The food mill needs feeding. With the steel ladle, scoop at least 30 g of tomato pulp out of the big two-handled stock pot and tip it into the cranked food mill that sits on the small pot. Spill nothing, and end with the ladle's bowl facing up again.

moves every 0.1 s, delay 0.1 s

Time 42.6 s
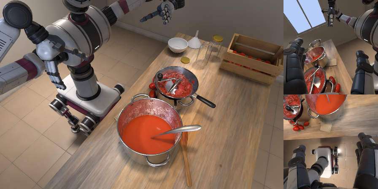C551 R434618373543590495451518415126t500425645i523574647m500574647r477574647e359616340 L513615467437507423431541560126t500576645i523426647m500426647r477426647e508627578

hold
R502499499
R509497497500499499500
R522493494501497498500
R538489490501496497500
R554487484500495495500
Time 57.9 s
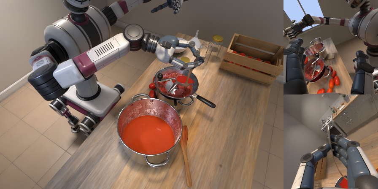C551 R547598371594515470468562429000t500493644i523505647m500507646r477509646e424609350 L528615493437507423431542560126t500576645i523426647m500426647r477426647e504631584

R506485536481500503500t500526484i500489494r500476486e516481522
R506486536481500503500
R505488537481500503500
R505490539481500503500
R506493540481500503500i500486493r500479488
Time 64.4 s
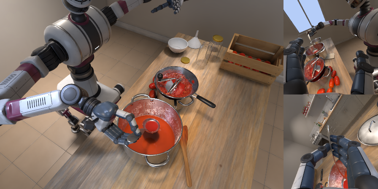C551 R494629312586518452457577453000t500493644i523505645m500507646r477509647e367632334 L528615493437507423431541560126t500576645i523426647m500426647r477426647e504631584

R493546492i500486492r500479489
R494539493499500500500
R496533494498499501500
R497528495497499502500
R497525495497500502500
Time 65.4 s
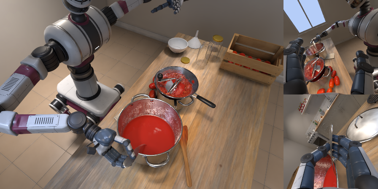C551 R491659306586517451456573448000t500492644i523508646m500506646r477506645e361642335 L528615493437507423431542560126t500576645i523426647m500426647r477426647e504632584

hold
hold
hold
Rt500521489i500485493m500488495r500489495
Rt500507497i500495498m500496498r500496498
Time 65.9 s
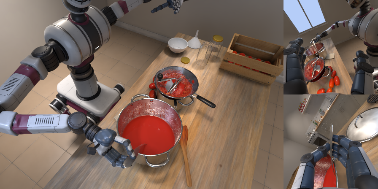C551 R491660306586517451456573448000t500492644i523508646m500506646r477505645e362642335 L528615493437507423431541560126t500576645i523426647m500426647r477426647e504632584

Rt500499500i500501500m500501500r500501500
Rt500498500i500502500m500502500r500502500
Rt500497500i500503500m500503500r500503500
Rt500497500i500504500m500504500r500504500
Rt500490499i500509499m500510500r500510500
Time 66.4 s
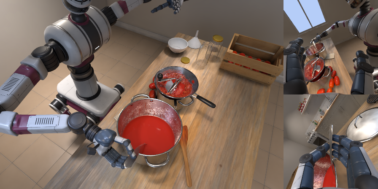C551 R491660306585517451455573448003t500488645i523511647m500509646r477508646e361642335 L528615493437507423431541560126t500576645i523426647m500426647r477426647e504632584

Rt500489499i500508499r500510500
Ri500506500m500507500r500508501
Rt500496501
Rt500497501i500504501m500505501r500505501
R498500501i500503500m500504500
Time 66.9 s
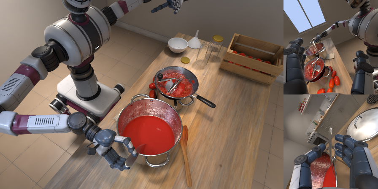C551 R491660306585517451455573448022t500478645i523519646m500518646r477518647e361642335 L528615493437507423431542560126t500576645i523426647m500426647r477426647e504632584

R495499503t500496500i500505500m500505500r500505500
R489498507m500504500r500504500
R483496510i500503500
R478492511t500496500i500504500m500504500r500505500
R475488511t500496500m500504500
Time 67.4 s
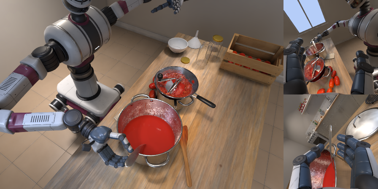C551 R485658309585517451455573448032t500475645i523524647m500524647r477524647e357642336 L528615493437507423431541560126t500576645i523426647m500426647r477426647e504632584

R471481510t500494500i500505500m500506500r500506500
R469474509t500496500i500503500m500503500r500503500
R470472507t500494500i500506500m500506500r500505500
R474475505t500497500i500503500m500503500r500503500
R482482503t500494500i500506500m500506500r500506500
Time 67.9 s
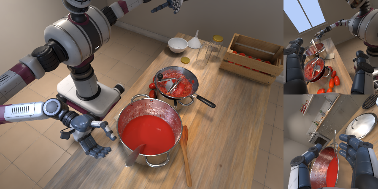C551 R470647314585517451455573448044t500468645i523530647m500530647r477530647e342643343 L528615493437507423431542560126t500576645i523426647m500426647r477426647e504632584

R490490502
R496496501
hold
hold
hold
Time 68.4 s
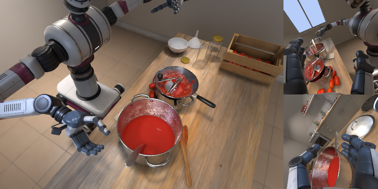C551 R465643315585517451455573448054t500464645i523535647m500535647r477535647e337644346 L528615493437507423431541560126t500576645i523426647m500426647r477426647e504632584

hold
hold
hold
hold
hold
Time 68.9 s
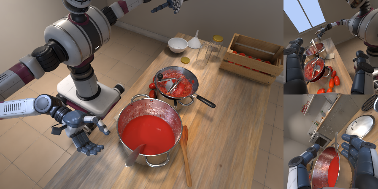C551 R466643315585517451455573448054t500463645i523535647m500535647r477535647e337644346 L528615493437507423431542560126t500576645i523426647m500426647r477426647e504632584

hold
hold
hold
hold
hold
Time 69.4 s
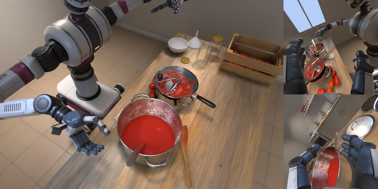C551 R466643315585517451455573448054t500463645i523535647m500535647r477535647e337644346 L528615493437507423431541560126t500576645i523426647m500426647r477426647e504632584

hold
hold
hold
hold
hold
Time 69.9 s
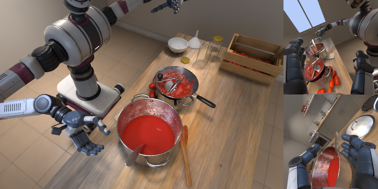C551 R466643315585517451455573448054t500463645i523535647m500535647r477535647e337644346 L528615493437507423431541560126t500576645i523426647m500426647r477426647e504632584

done
